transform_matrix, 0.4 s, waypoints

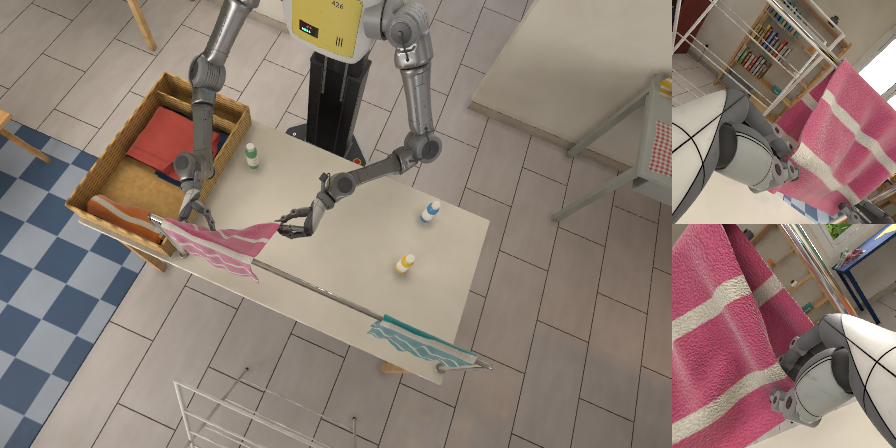R 791 -66 999, 29 92 -24, 96 -29 5, 12, tips 17 40 132, 24 66 134, 7 71 134, -11 68 131. L 692 130 1055, 49 -84 -24, -86 -51 1, 0, tips 17 -41 135, 24 -55 136, 5 -56 137, -11 -51 131. Base. Camera 1051 350 2218, -35 -5 -93, -41 91 10
right matrix: 0.021 0.956 0.292 0.791 0.250 -0.287 0.925 -0.066 0.968 0.053 -0.245 0.999; gripper: 0.012; thumb: 0.017 0.040 0.132; index: 0.024 0.066 0.134; middle: 0.007 0.071 0.134; ring: -0.011 0.068 0.131
left matrix: 0.127 -0.860 0.494 0.692 -0.201 -0.510 -0.837 0.130 0.971 0.007 -0.237 1.055; gripper: 0.000; thumb: 0.017 -0.041 0.135; index: 0.024 -0.055 0.136; middle: 0.005 -0.056 0.137; ring: -0.011 -0.051 0.131
base: 0.000 0.000 0.000

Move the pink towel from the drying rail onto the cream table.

right matrix: 0.021 0.956 0.291 0.789 0.249 -0.287 0.925 -0.064 0.968 0.053 -0.245 1.000; gripper: 0.007; thumb: 0.016 0.042 0.131; index: 0.024 0.063 0.134; middle: 0.007 0.068 0.134; ring: -0.011 0.065 0.131
left matrix: 0.127 -0.860 0.493 0.692 -0.201 -0.509 -0.837 0.130 0.971 0.007 -0.238 1.055; thumb: 0.021 -0.077 0.118; index: 0.020 -0.035 0.127; middle: 0.005 -0.043 0.130
